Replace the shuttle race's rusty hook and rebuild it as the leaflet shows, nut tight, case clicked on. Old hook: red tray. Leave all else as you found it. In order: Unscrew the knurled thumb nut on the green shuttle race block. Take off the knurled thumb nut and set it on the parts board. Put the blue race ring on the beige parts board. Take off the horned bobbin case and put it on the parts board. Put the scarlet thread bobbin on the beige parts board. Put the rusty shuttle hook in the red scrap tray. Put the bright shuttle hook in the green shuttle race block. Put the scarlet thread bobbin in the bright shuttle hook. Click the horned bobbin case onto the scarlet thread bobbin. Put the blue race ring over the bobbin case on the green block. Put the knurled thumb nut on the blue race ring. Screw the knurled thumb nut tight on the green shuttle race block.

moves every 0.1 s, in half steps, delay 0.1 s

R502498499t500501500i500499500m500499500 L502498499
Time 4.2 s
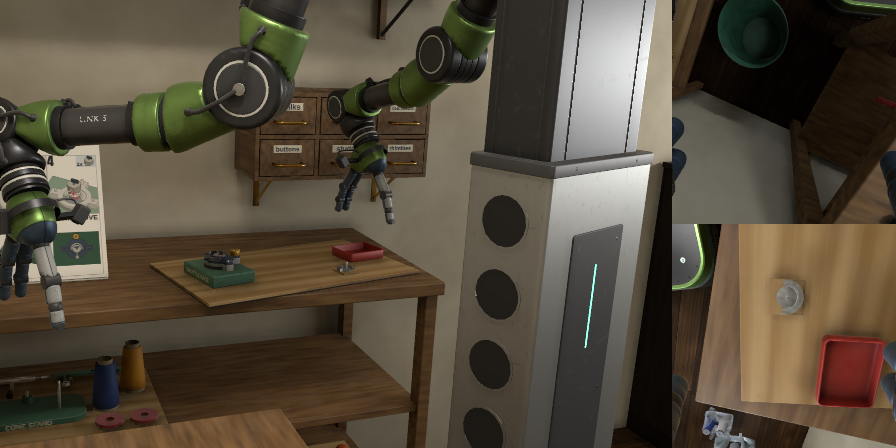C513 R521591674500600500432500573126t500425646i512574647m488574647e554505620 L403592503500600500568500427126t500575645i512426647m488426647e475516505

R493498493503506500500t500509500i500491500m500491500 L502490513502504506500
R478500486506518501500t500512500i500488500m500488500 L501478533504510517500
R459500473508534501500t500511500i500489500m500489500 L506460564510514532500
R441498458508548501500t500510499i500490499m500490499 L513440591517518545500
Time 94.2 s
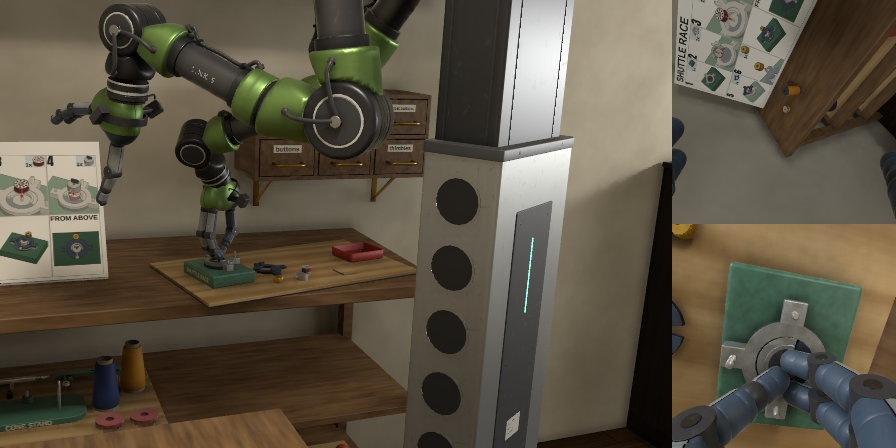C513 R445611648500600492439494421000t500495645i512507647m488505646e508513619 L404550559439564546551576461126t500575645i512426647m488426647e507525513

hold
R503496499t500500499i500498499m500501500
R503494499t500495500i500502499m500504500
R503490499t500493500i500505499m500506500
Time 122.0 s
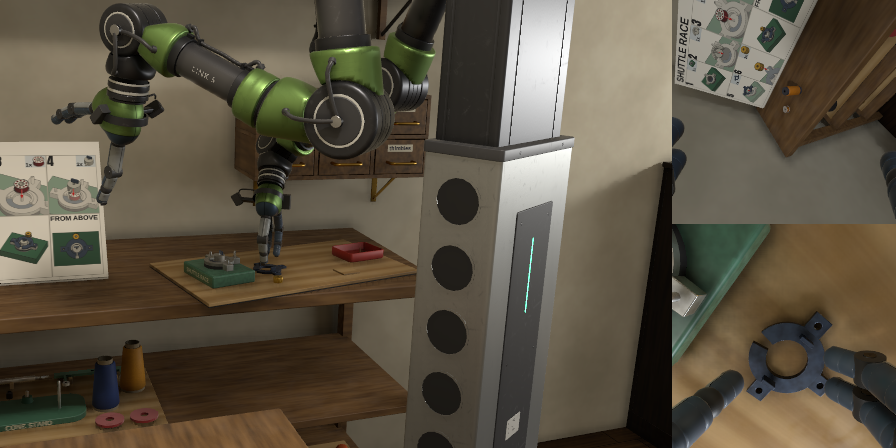C513 R469615664500600500514500599053t500464646i512535646m488535647e530520630 L404550559439564546551577461126t500575645i512426647m488426647e507525513

hold
R498498499
hold
hold
hold
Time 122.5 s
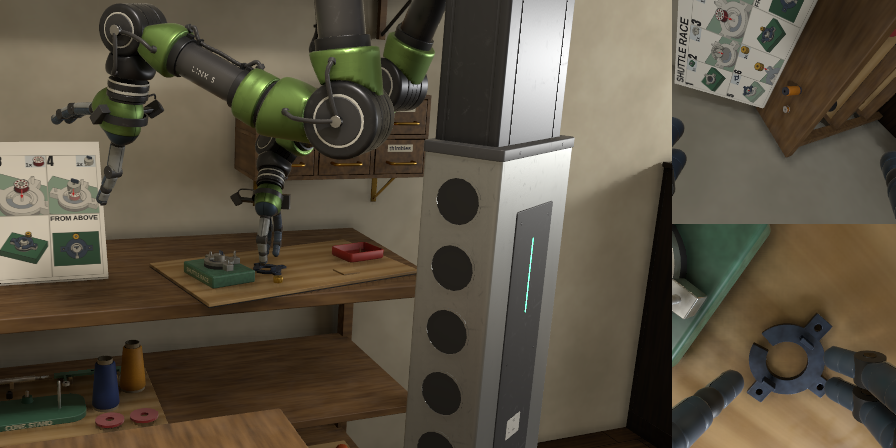C513 R469615664500600500514500599053t500464646i512535646m488535647e529520631 L404550559439564546551576461126t500575645i512426647m488426647e507525513

R502514501
R504528502
R505532502
R504524502
hold
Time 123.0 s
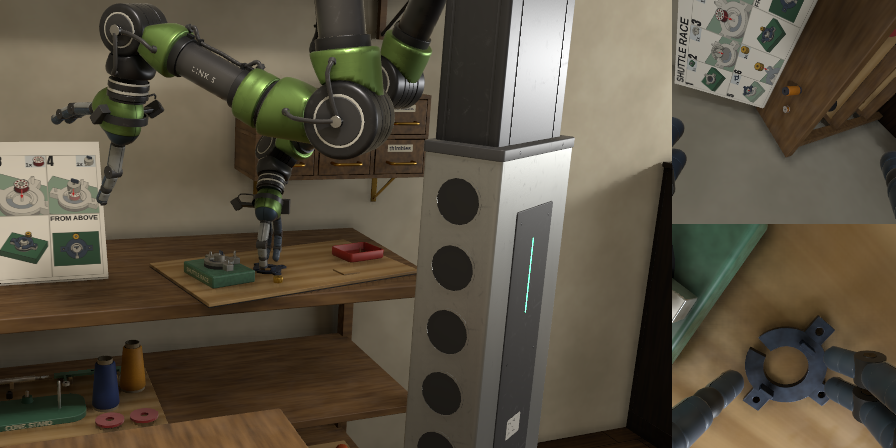C513 R469619664500600500514500599053t500464646i512535646m488535647e527519632 L404550559439564546551576461126t500575645i512426647m488426647e507525513

hold
hold
hold
Rt500508500i500492500m500491500
Rt500512500i500488500m500488500
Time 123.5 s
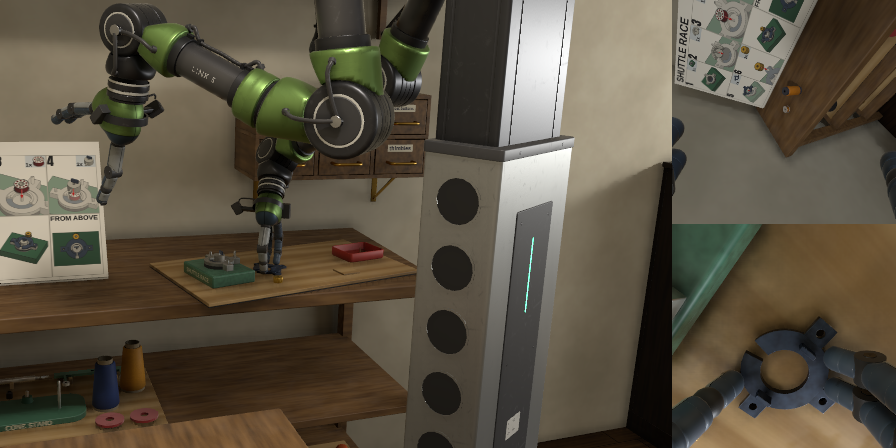C513 R469620664500600500514500599053t500464646i512535646m488535647e527519633 L404550559439564546551577461126t500575645i512426647m488426647e507525513

Rt500512500i500488500m500488500
Rt500505499i500496500m500495499
Rt500506497i500496498m500495498
Rt500507497i500495498
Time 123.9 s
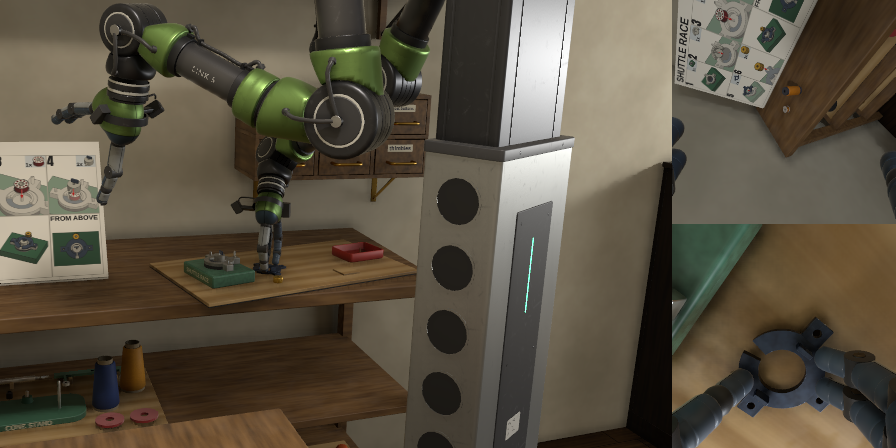C513 R469620664500600500514500599041t500470646i512529647m488529648e527519633 L404550559439564546551577461126t500575645i512426647m488426647e507525513

Rt500508497i500494498m500494498
Rt500509498m500493498
R501498498
Rt500510497i500492498m500491498
R501496498t500511497i500491498
R503492499
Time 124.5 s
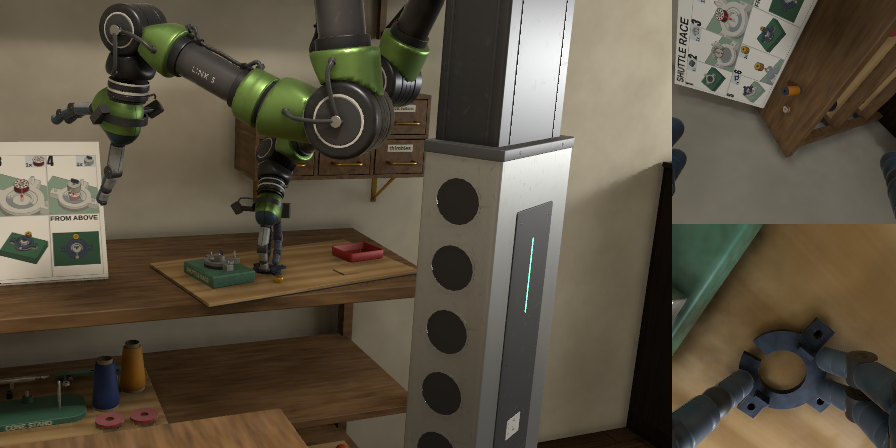C513 R469620664500600500514500599042t500470645i512530646m488529646e527519633 L404550559439564546551576461126t500575645i512426647m488426647e507525513

R503488499t500513497i500490498m500489498
R503486499
R500486500t500515496i500488497m500488497
hold
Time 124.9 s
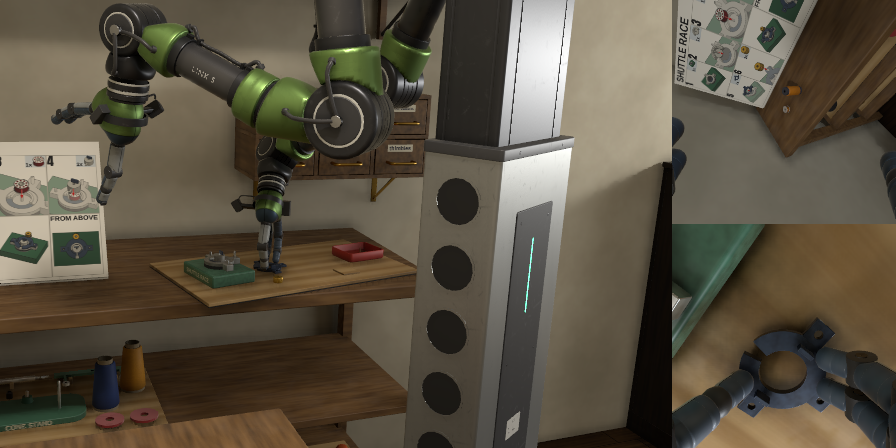C513 R469619664500600500514500599042t500471645i512530647m488529647e528519632 L404550559439564546551576461126t500575645i512426647m488426647e507525513

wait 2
R503498499
hold
R502494496
R496478494
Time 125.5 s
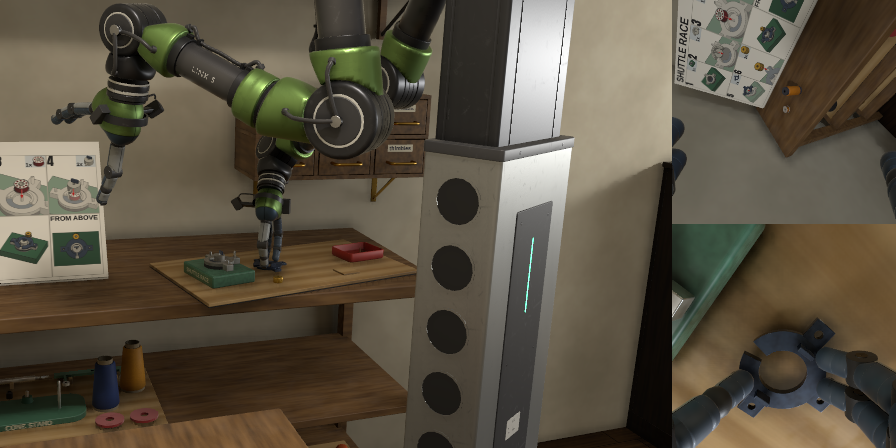C513 R469618664500600500514500599042t500471645i512530647m488529647e528519632 L404550559439564546551576461126t500575645i512426647m488426647e507525513

R486456487
R469432477
R451418463
R433422448
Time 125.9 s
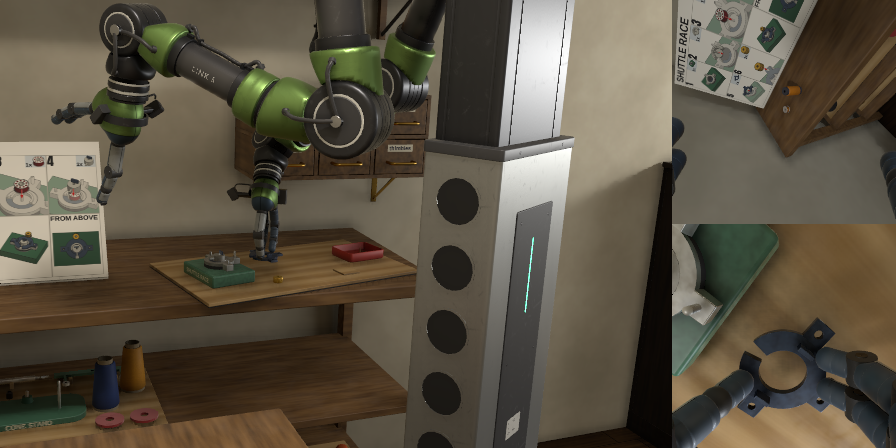C513 R466611662500600500514500599042t500471645i512530646m488529647e530521630 L404550559439564546551576461126t500575645i512426647m488426647e507525513

R419436440
R415462436
R418486439
R433508448
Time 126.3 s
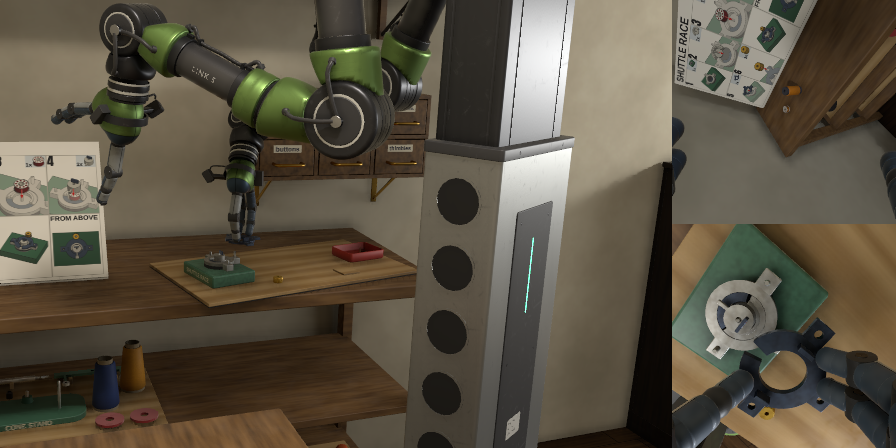C513 R453601653500600500514500599042t500471645i512530647m488529647e527520626 L404550559439564546551576461126t500575645i512426647m488426647e507525513

R451520463
R473520477
hold
hold
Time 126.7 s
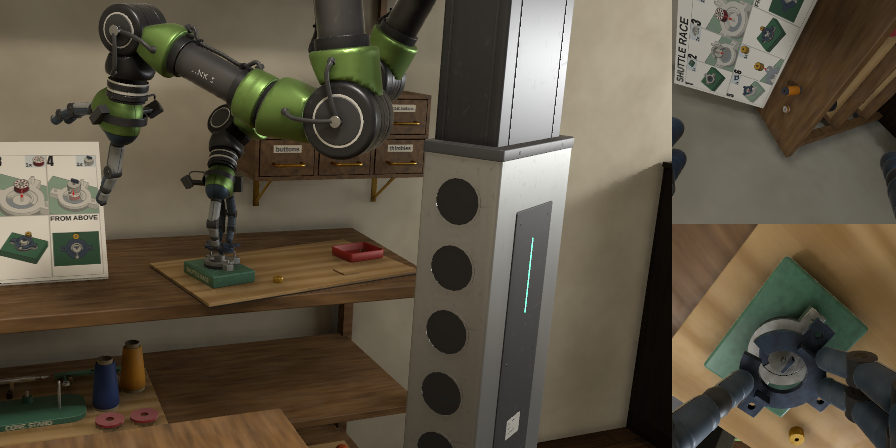C513 R445604647501600500514500599042t500471645i512530646m488529647e519517627 L404550559439564546551576461126t500575645i512426647m488426647e507525513

hold
hold
R506500505497498507500
R509502510492496512500
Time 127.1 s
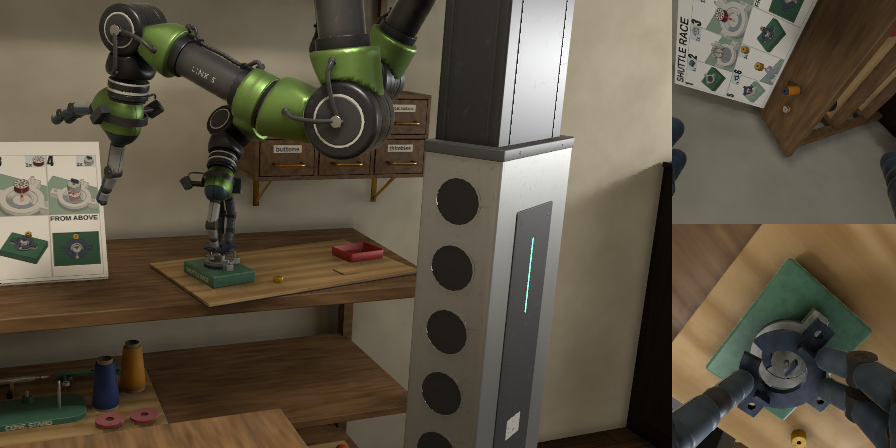C513 R445605647500600500514500599042t500471645i512530646m488529647e519517627 L404550559439564546551576461126t500575645i512426647m488426647e507525513

R510504511490496517500
R508504508489498515500
R507504503492500512500
R504504500
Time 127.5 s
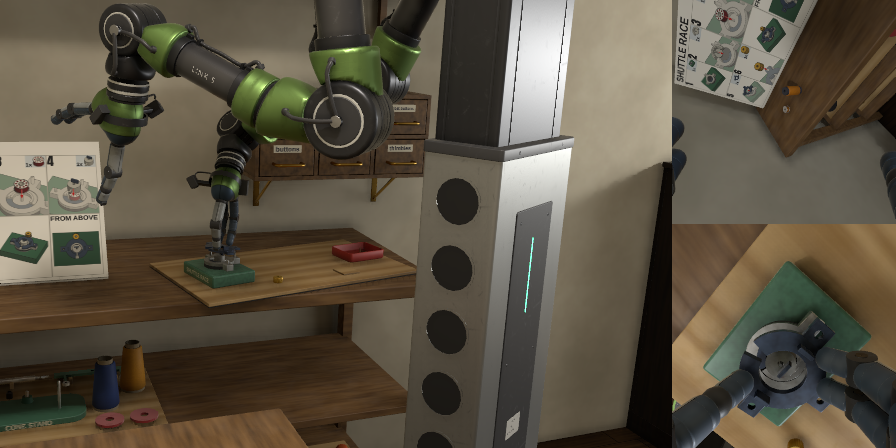C513 R446605648492600494512507599042t500471645i512530646m488529647e521518628 L404550559439564546551576461126t500575645i512426647m488426647e507525513

R502502496
R499500497500500500500
R497500497501500498500
R497502497502500496500
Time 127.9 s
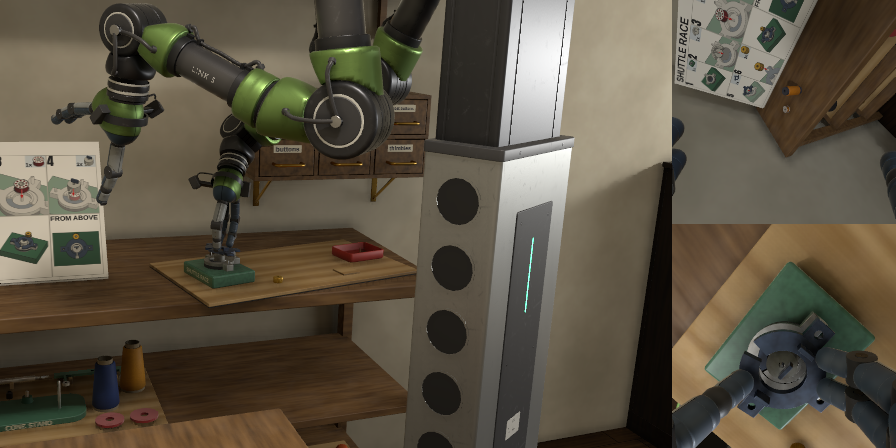C513 R446606648490599493512508599042t500471645i512530646m488529647e522518628 L404550559439564546551576461126t500575645i512426647m488426647e507525513

R499502497504500495500
R499504497505500494500
R501502498
hold
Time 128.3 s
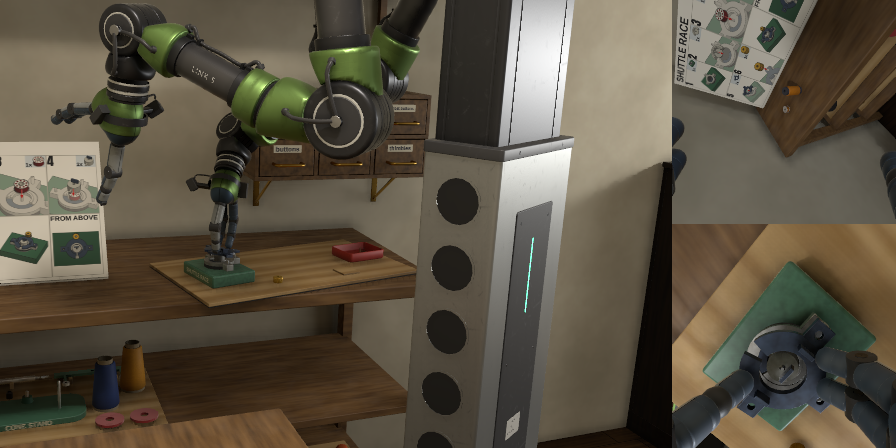C513 R446607648493600495513506599041t500471645i512529646m488529647e521518628 L404550559439564546551576461126t500575645i512426647m488426647e507525513

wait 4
R503498499
hold
hold
R503502499501500498500
R501506498504500495500
R501508498505500494500
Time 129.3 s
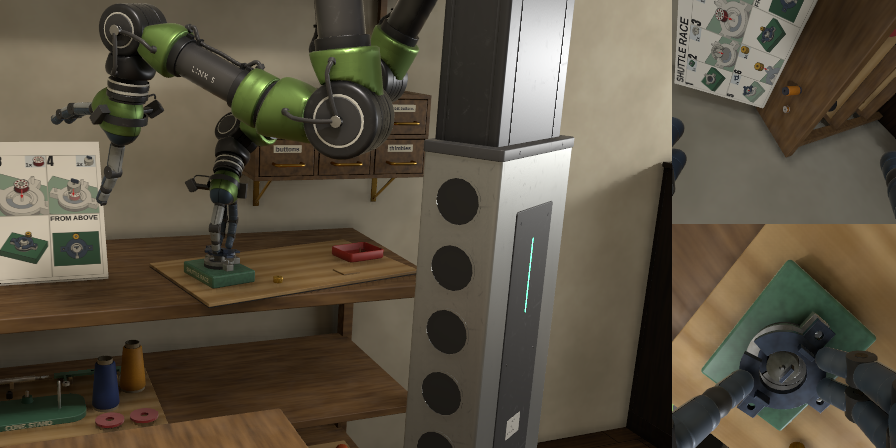C513 R446607648494600496513505599041t500471645i512529646m488529647e520517628 L404550559439564546551576461126t500575645i512426647m488426647e507525513

R501508498506500492500
R501508498505500494500
R501506498505500494500
R501504498504500495500
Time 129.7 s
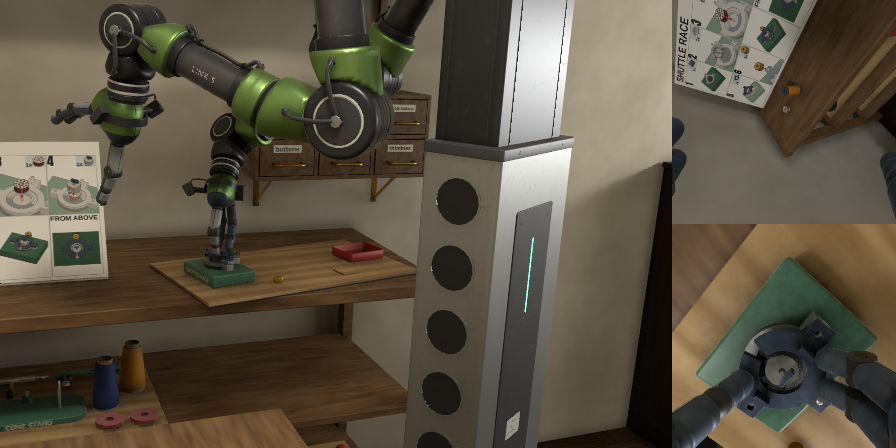C513 R445608647498600499513502599041t500471645i512529646m488529647e518516628 L404550559439564546551576461126t500575645i512426647m488426647e507525513

hold
hold
hold
R503502499501500498500
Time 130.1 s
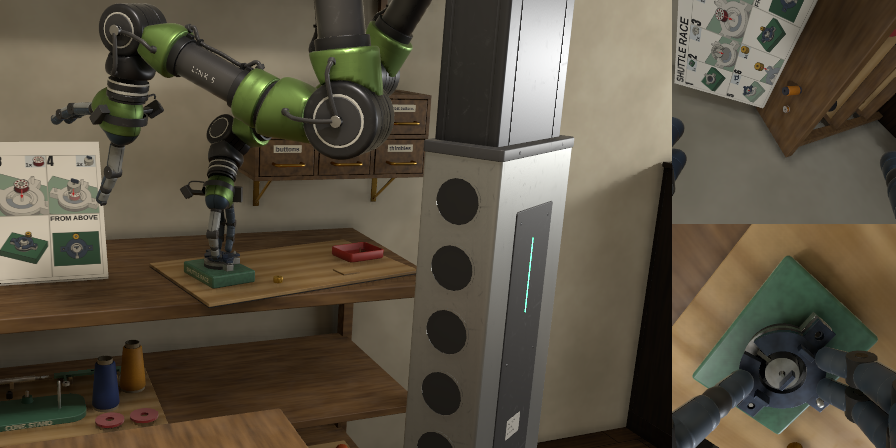C513 R445609647500600501513499599041t500471645i512529646m488529647e516516628 L404550559439564546551576461126t500575645i512426647m488426647e507525513

R501506498
R501506498502500496500
hold
hold
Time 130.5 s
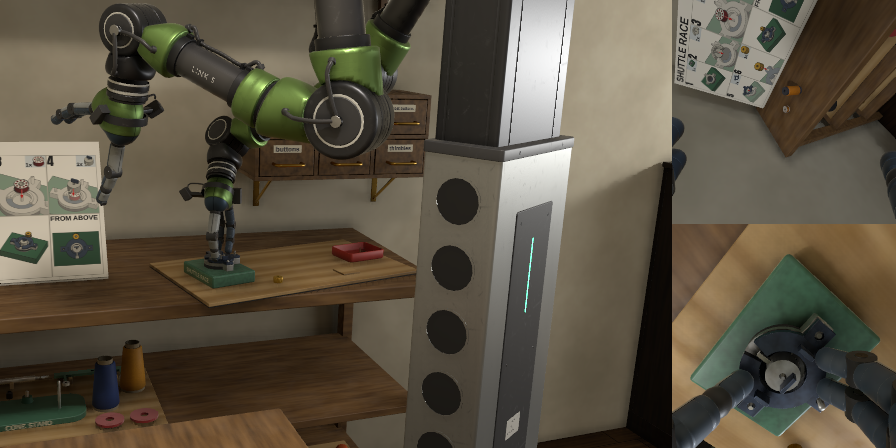C513 R445610647502600501512499599041t500471645i512529646m488529647e515515628 L404550559439564546551576461126t500575645i512426647m488426647e507525513

hold
hold
R503496499t500511497i500492498m500491498
R503494499t500502499i500498499m500498499
R503490499t500496501i500503500m500503500
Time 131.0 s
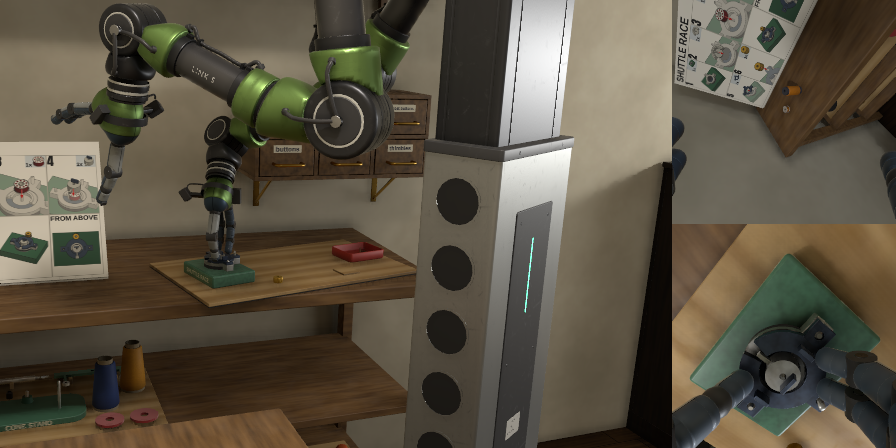C513 R445610647502600501512498599041t500471645i512529646m488529647e515515629 L404550559439564546551576461126t500575645i512426647m488426647e507525513

R503476499t500495501i500504500m500504500
R503464499t500494501
R503468499t500497500
Rt500499500
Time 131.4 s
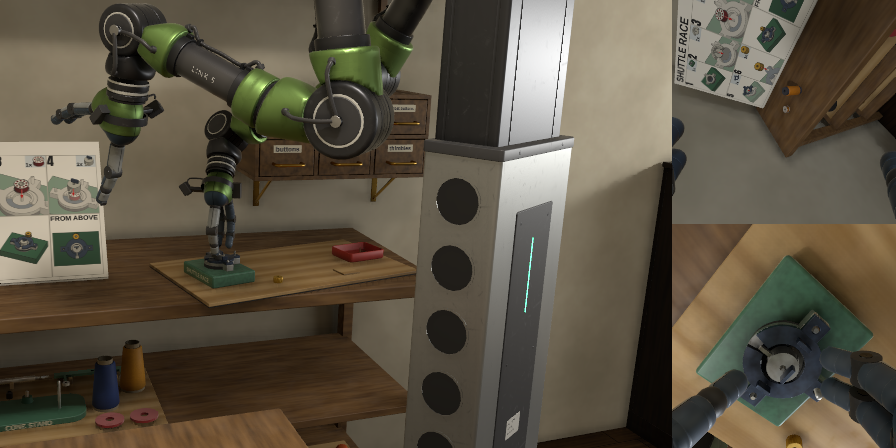C513 R445606647502600501512498599050t500466646i512533646m488532647e517516627 L404550559439564546551576461126t500575645i512426647m488426647e507525513

hold
hold
hold
R525482498501484503500t500508500i500492500m500492500
R555470494500466504500t500512500i500488500m500488500
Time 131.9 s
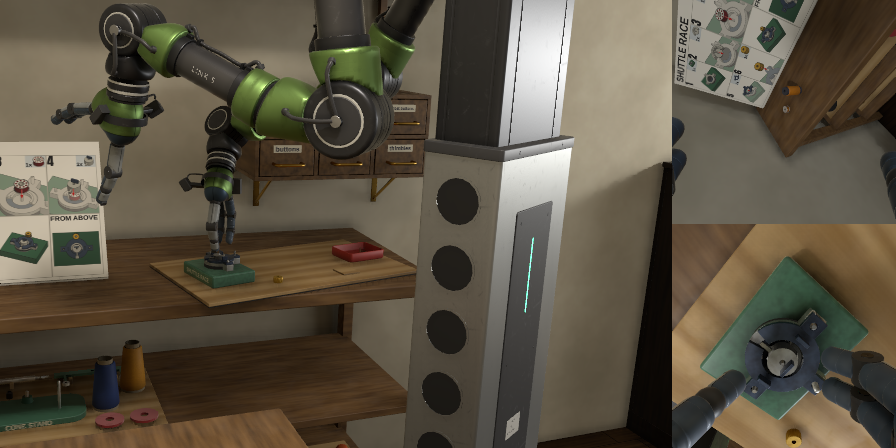C513 R445605647502600501512498599050t500466646i512533646m488533647e518517627 L404550559439564546551576461126t500575645i512426647m488426647e507525513

R602476488498446504500t500512500i500488500m500488500
R632498484499436502500t500508500
R639532483498428499500t500505499m500496499
R623558485498428499500t500503500i500498500m500497500
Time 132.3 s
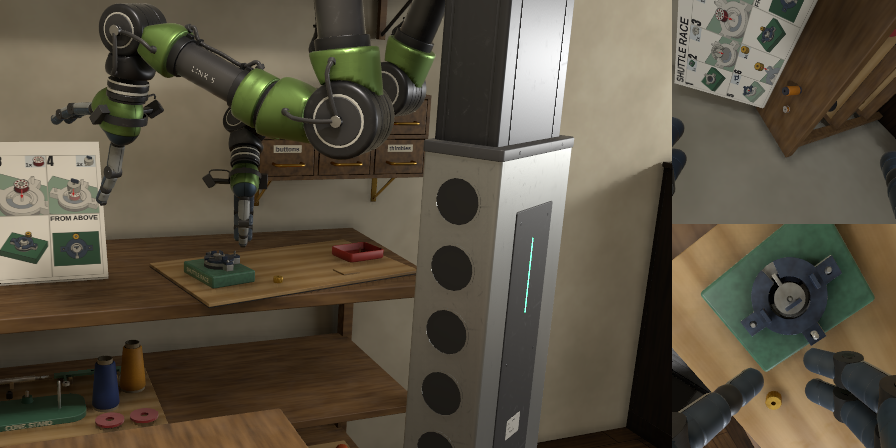C513 R461602646499600501484498599026t500478646i512521646m488521647e529522622 L404550559439564546551577461126t500575645i512426647m488426647e507525513

R590570490498434499500t500503499i500498499m500497499
R561570492499446497500t500509497i500494498m500493498
R533548495499464497500t500501500i500499500m500499500
R517526497t500505498i500496499m500496499
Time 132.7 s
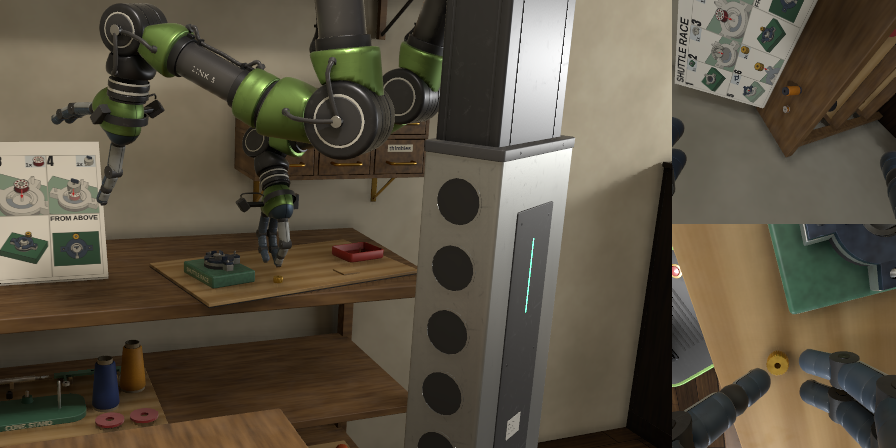C513 R475613644499600500450499587015t500484644i512517645m488516645e536524619 L404550559439564546551576461126t500575645i512426647m488426647e507525513

Rt500497502i500500502m500501502
Rt500502500i500499500m500499500
Rt500497502i500501501m500502501
hold
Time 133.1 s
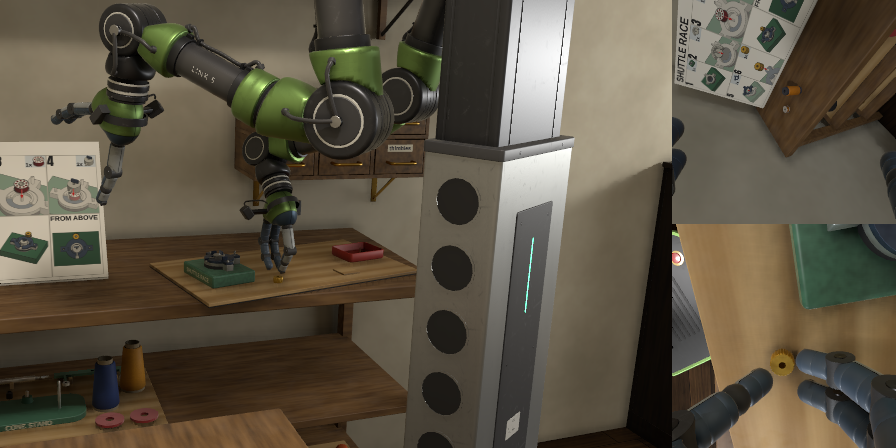C513 R476615644500600500446500584015t500484645i512517646m488516646e535524619 L404550559439564546551576461126t500575645i512426647m488426647e507525513

R501504498
R501514498
R502520496
R503520497
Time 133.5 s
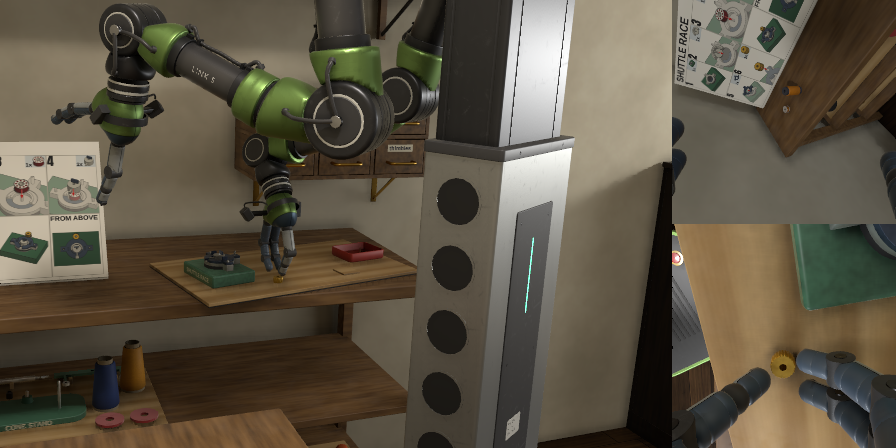C513 R476617644500600500446500584018t500482646i512517646m488517646e535524619 L404550559439564546551576461126t500575645i512426647m488426647e507525513

R503514499
hold
hold
hold
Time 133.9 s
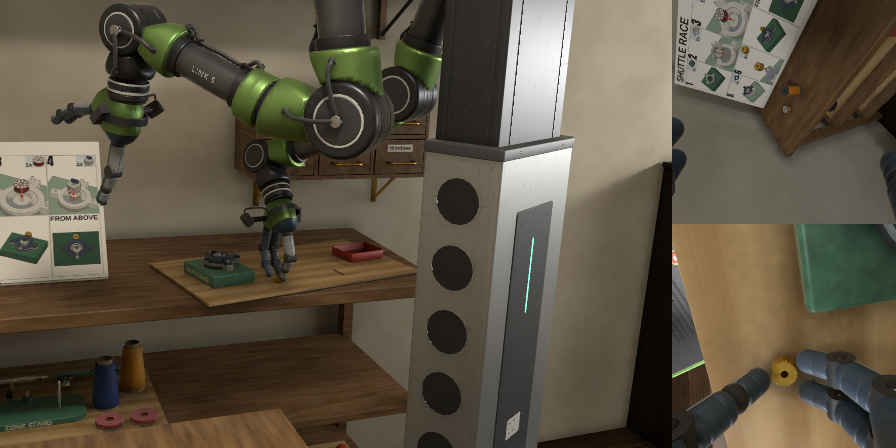C513 R477619644500600500446500584018t500482646i512517646m488517646e534524620 L404550559439564546551576461126t500575645i512426647m488426647e507525513

hold
Rt500505500i500496500m500495500
hold
Rt500505500i500496500
Rt500506500i500495500m500495500
Rt500506500m500495500
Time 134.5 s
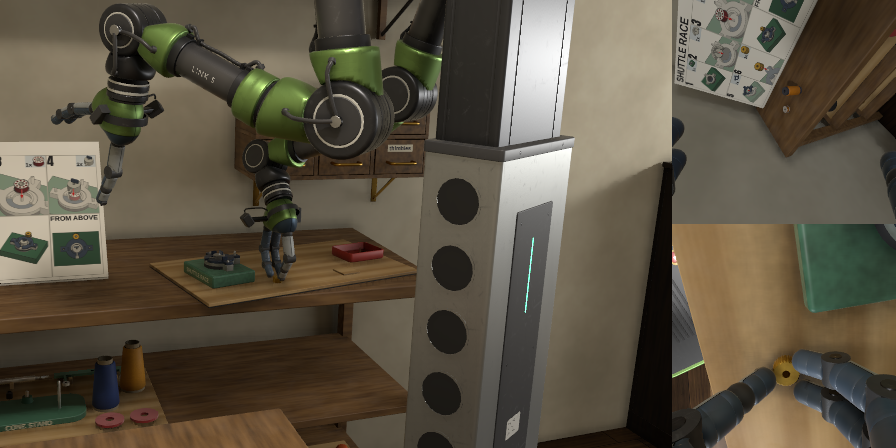C513 R477619644500600500446500584010t500486646i512514646m488513647e534524620 L404550559439564546551576461126t500575645i512426647m488426647e507525513

Rt500501500i500495500m500495500
Rt500503498i500499499m500498499
Rt500506497i500497498m500496498
hold
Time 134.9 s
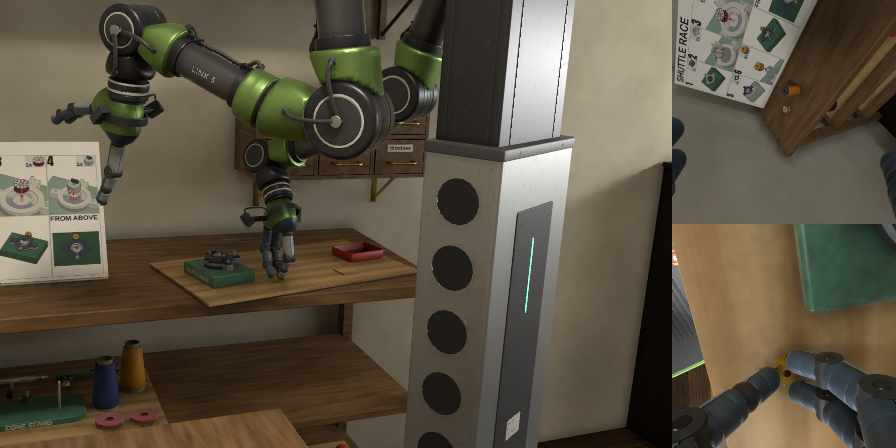C513 R477619644500600500446500584004t500489645i512510646m488510647e534524620 L404550559439564546551576461126t500575645i512426647m488426647e507525513

Rt500506498i500496499m500496498
R501498498t500506498i500495499m500495498
Rt500505498m500495498
R501496498t500506498i500494498m500494498
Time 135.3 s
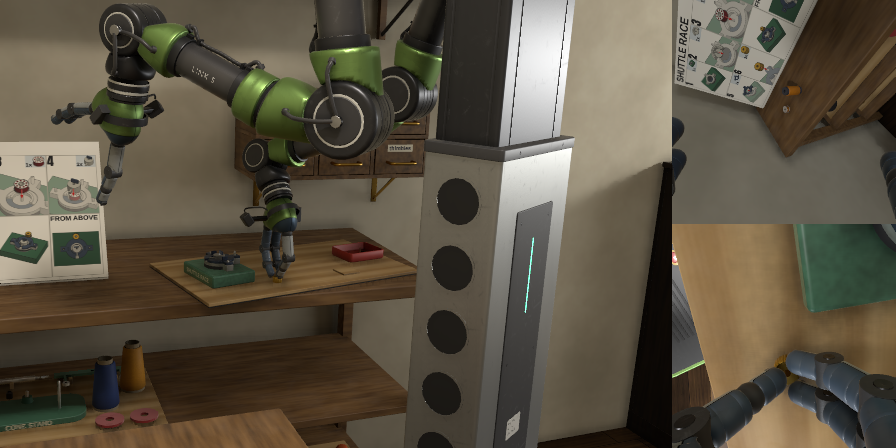C513 R476619644500600500446500584000t500493644i512510646m488510646e534524620 L404550559439564546551576461126t500575645i512426647m488426647e507525513

R503494499t500507497m500493497
R503490499i500493497
R502486501t500509496m500492497
R500486500
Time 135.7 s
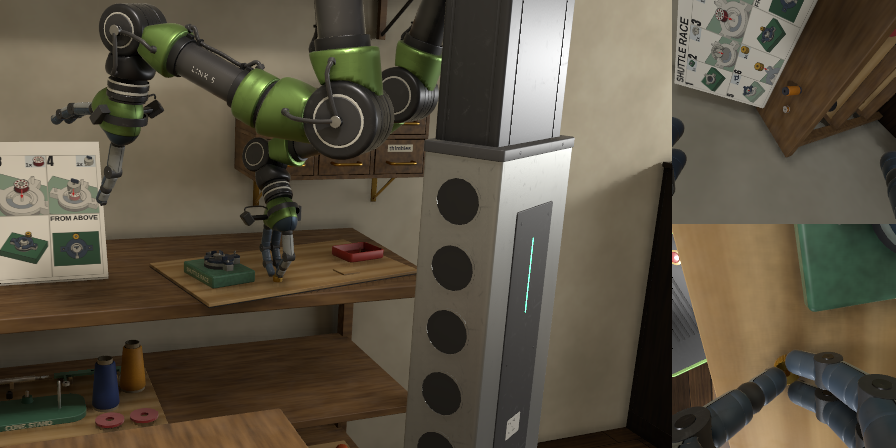C513 R477618644500600500446500584000t500493644i512510646m488509646e534524620 L404550559439564546551576461126t500575645i512426647m488426647e507525513

Rt500510495i500491496m500491496
hold
hold
hold
R500490500500470500500
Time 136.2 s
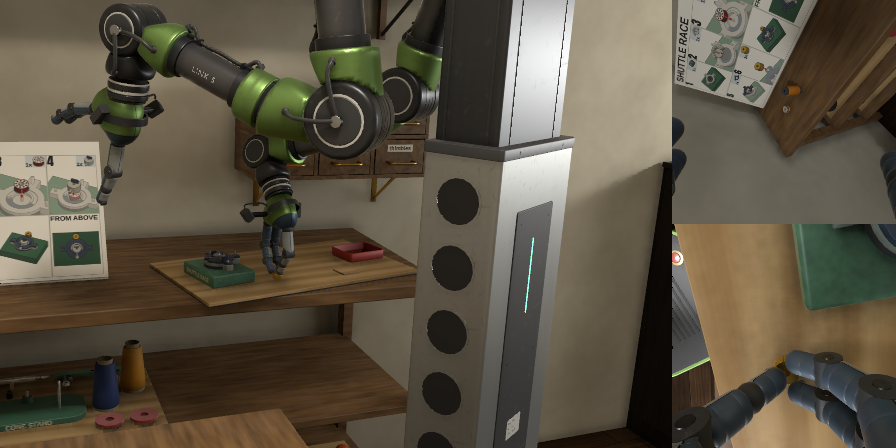C513 R476617644500600500446500584000t500493644i512510646m488509646e535524619 L404550559439564546551576461126t500575645i512426647m488426647e507525513

R497480501502438501500
R492468503506404507500
R487462505508384512500
R484458506506372511500
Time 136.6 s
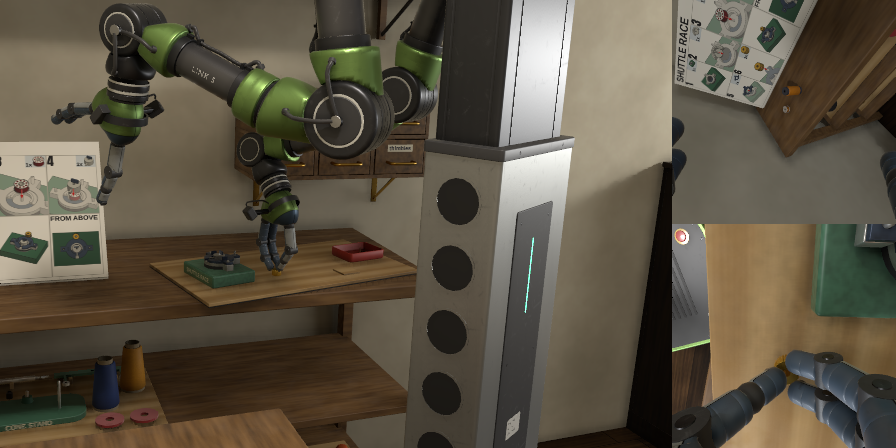C513 R476614644498600501426498567000t500493644i512510646m488509646e534524619 L404550559439564546551576461126t500575645i512426647m488426647e507525513

R482458507504366506500
R476458509502366495500
R472462509504366486500
R466464511505366485500
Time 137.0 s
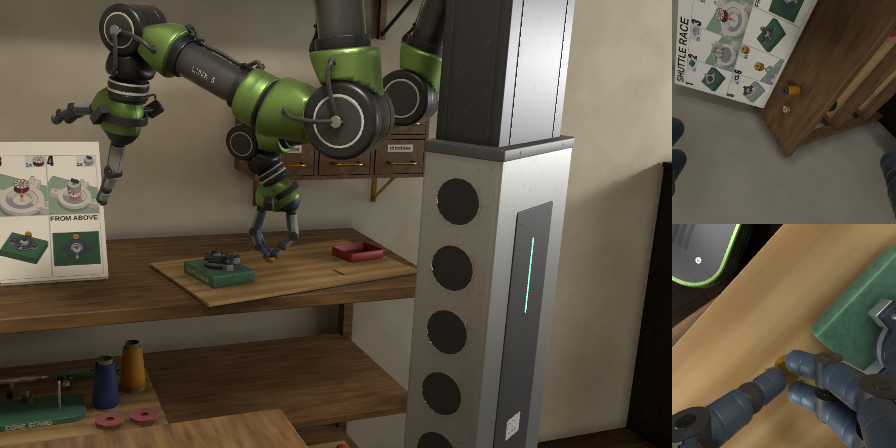C513 R472608645493600500400493500000t500493644i512510646m488509646e535524615 L404550559439564546551577461126t500575645i512426647m488426647e507525513

R466468511504364491500
R464472512504364495500
R465476515503364499500
R462480516502366501500
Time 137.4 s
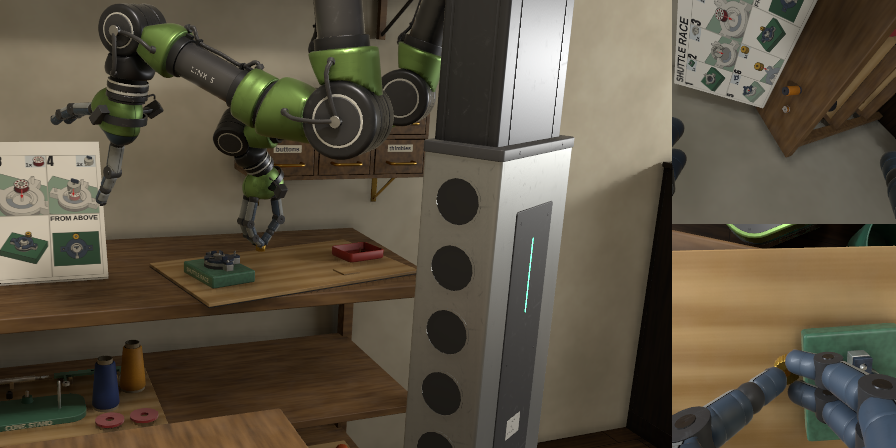C513 R466602647500600499428499431000t500493644i512510646m488509646e535525613 L404550559439564546551576461126t500575645i512426647m488426647e507525513

R461486518502366501500
R458492516502366501500
R458500516502364501500
R460508515499364502500
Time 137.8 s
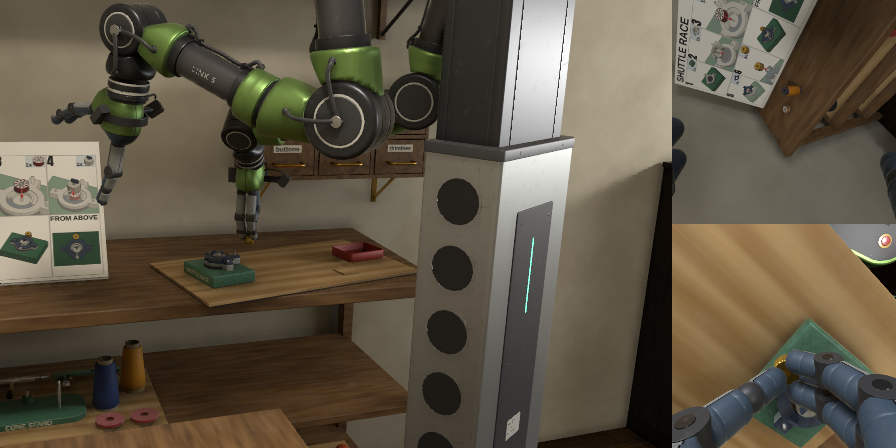C513 R460600650501600499496499400000t500493644i512510646m488509646e540526611 L404550559439564546551577461126t500575645i512426647m488426647e507525513

R467514514499368502500
R475516511500382504500
R483514510499404506500
R490510507499438506500
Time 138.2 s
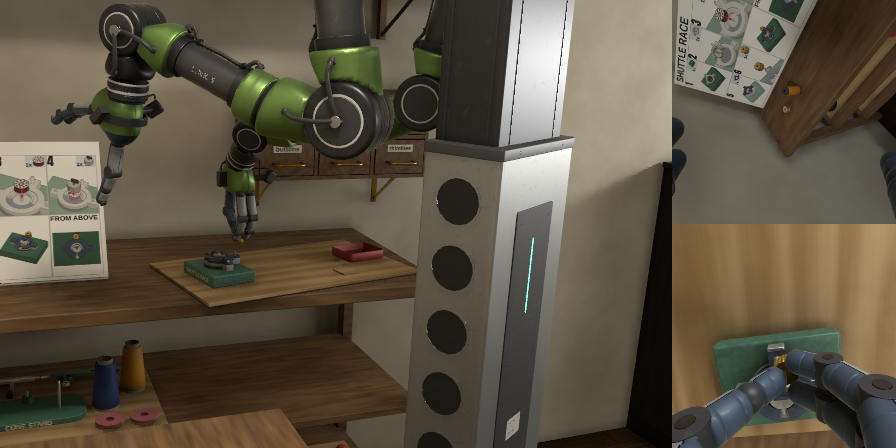C513 R454602652503600500565498424000t500493644i512510646m488509646e543526611 L404550559439564546551576461126t500575645i512426647m488426647e507525513

R497506503500468504500
hold
R501500498
hold
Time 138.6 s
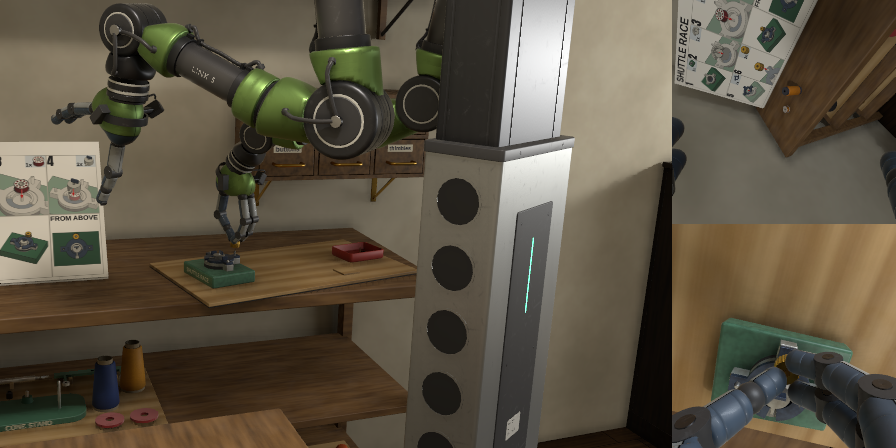C513 R452603653500600500583500444000t500493644i512510646m488509646e545526612 L404550559439564546551576461126t500575645i512426647m488426647e507525513

hold
R506504492511500509500
R510508487523500517500
R514512482530500522500
R511508485528500521500
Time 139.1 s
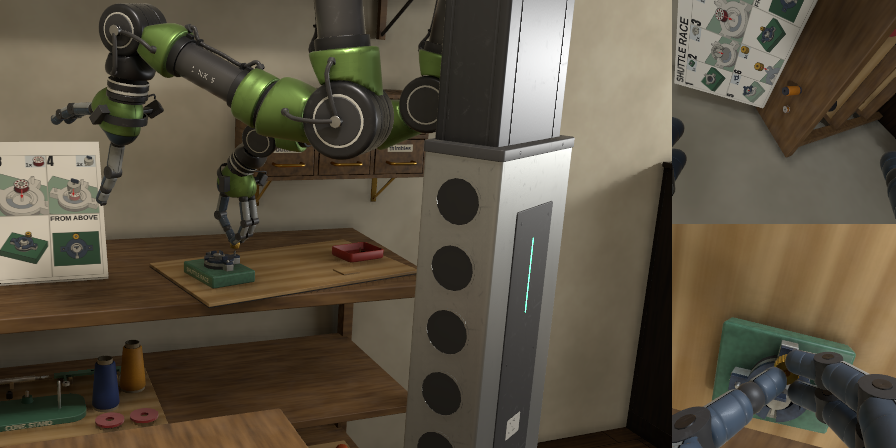C513 R453604653497600505583505444000t500493644i512510646m488509646e547527610 L404550559439564546551576461126t500575645i512426647m488426647e507525513

R507508490519500515500
R502506496
R500506500
R498504504
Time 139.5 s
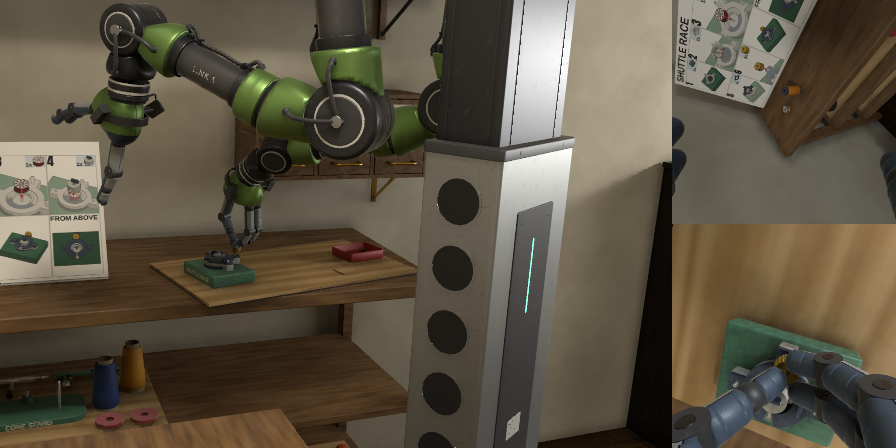C513 R454605651487598518582520446000t500493644i512510646m488509646e553527608 L404550559439564546551577461126t500575645i512426647m488426647e507525513

R498502505495500498500
R497502507490500493500
R496502509481500485500
R495500506475500482500
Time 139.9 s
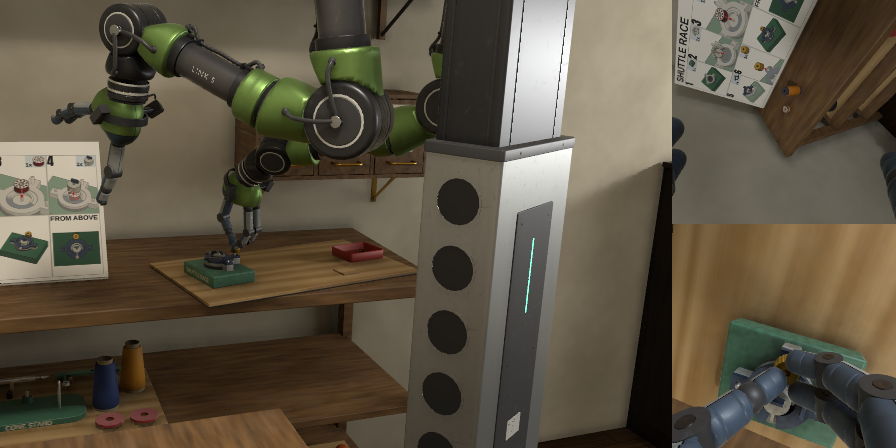C513 R453606652488598516582519445000t500493644i512510646m488509646e552527608 L404550559439564546551577461126t500575645i512426647m488426647e507525513

R496498505479500484500
hold
hold
hold
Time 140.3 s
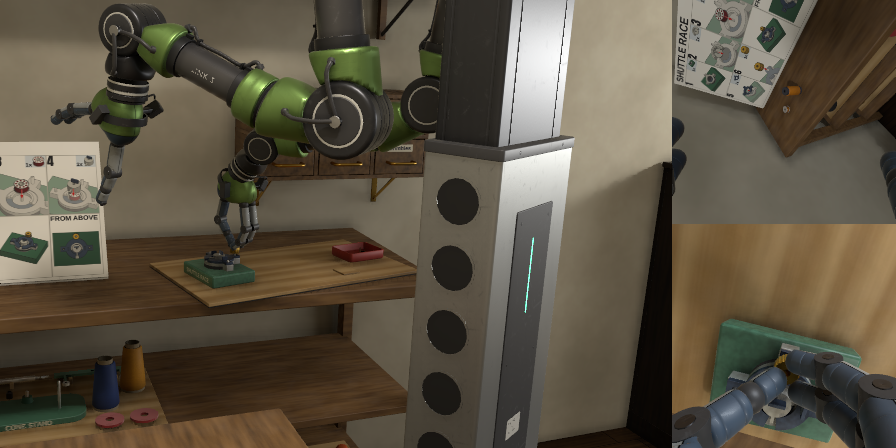C513 R452606653497600505583505444000t500493644i512510646m488509646e546527611 L404550559439564546551576461126t500575645i512426647m488426647e507525513

hold
hold
R503502499495514498500
R504506500491532496500
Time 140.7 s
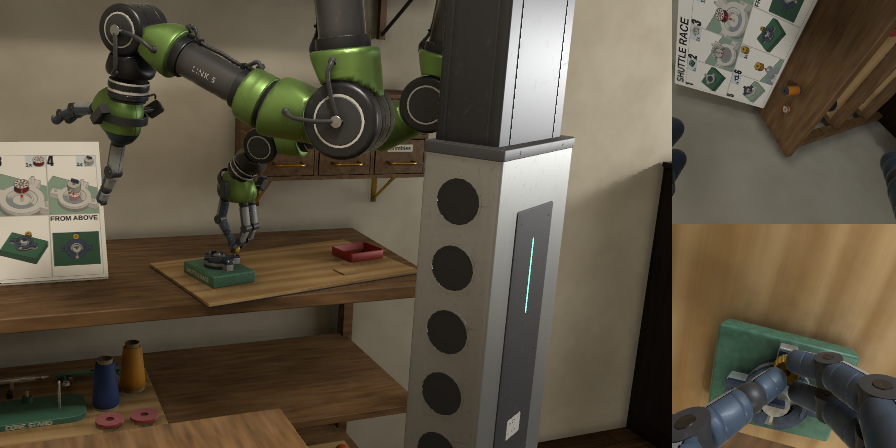C513 R452606653497600504583505444000t500493644i512510646m488509646e546527611 L404550559439564546551577461126t500575645i512426647m488426647e507525513

R504506500491562496500
R504506500493588497500
R503504497496612498500
R503504497500632500500
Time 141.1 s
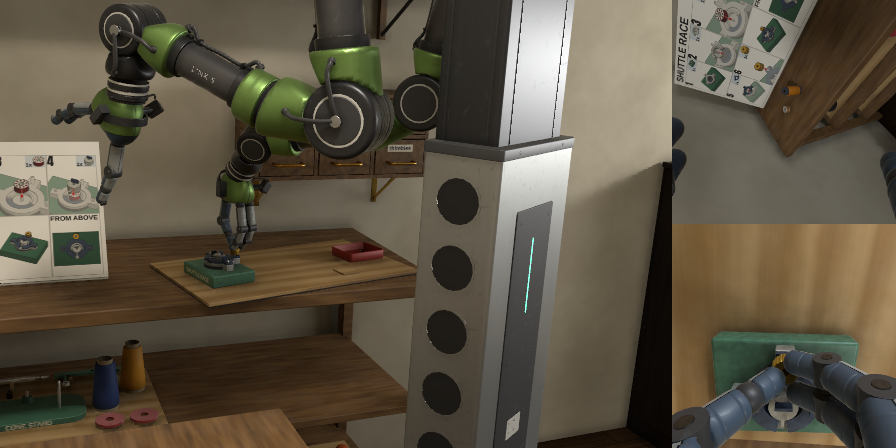C513 R453607653500600500565500424000t500492645i512509646m488508646e542526612 L404550559439564546551576461126t500575645i512426647m488426647e507525513

R503504497501646498500
R503504497501656498500
R503504497501658498500
R503504497501660498500
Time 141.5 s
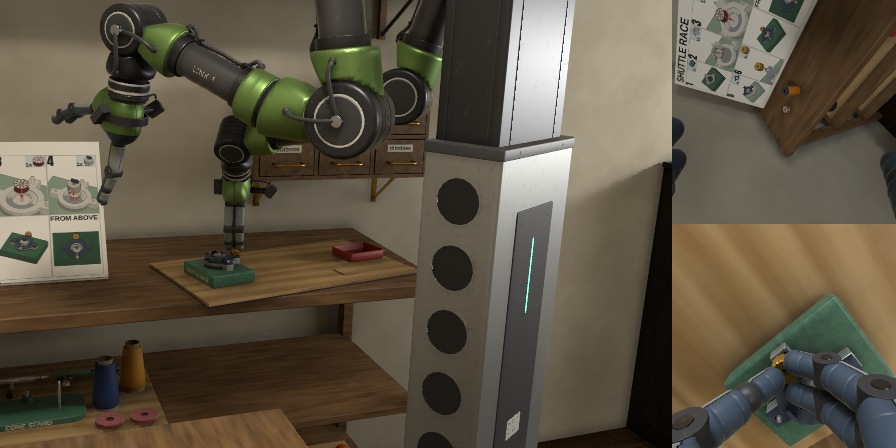C513 R453607653499600499493499400000t500492644i512509646m488508646e531523614 L404550559439564546551577461126t500575645i512426647m488426647e507525513

R503504499501660498500
R501502498499660497500
R501502498499660497500
R501502498498660499500
